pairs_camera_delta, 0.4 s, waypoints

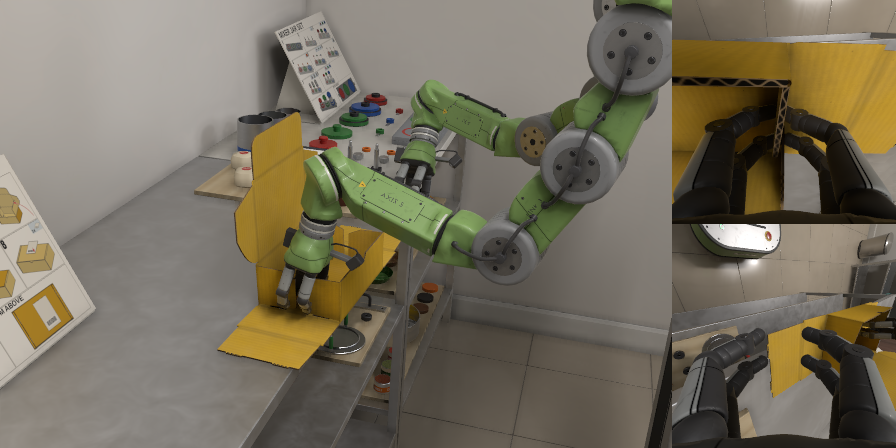R 150 -29 1772, -24 94 -24, -26 -30 -92, 40, tips 18 -28 147, 18 28 147, -18 28 146, -18 -28 146. L -67 140 1461, -23 86 45, -36 36 -86, 0, tips 19 -1 142, 18 -14 142, -18 -8 143, -18 6 143. Base. Camera 720, 3 -92 -39

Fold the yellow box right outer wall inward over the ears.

R: position x=-17 y=+58 z=-14 rotation rx=-2.8 ry=-0.2 rz=+1.5 grip=+1 thumb thumb_x=+0 thumb_y=+0 thumb_z=+0 index index_x=+0 index_y=+0 index_z=+0 middle middle_x=+0 middle_y=+0 middle_z=+0 ring ring_x=+0 ring_y=+0 ring_z=+0 | L: position x=+0 y=+14 z=+7 rotation rx=+0.1 ry=-0.6 rz=+0.4 thumb thumb_x=-1 thumb_y=-11 thumb_z=-5 index index_x=+0 index_y=+14 index_z=-3 middle middle_x=+0 middle_y=+13 middle_z=-5 ring ring_x=+0 ring_y=-13 ring_z=-7 | base forward=+0 left=+0 turn_left=+0.0
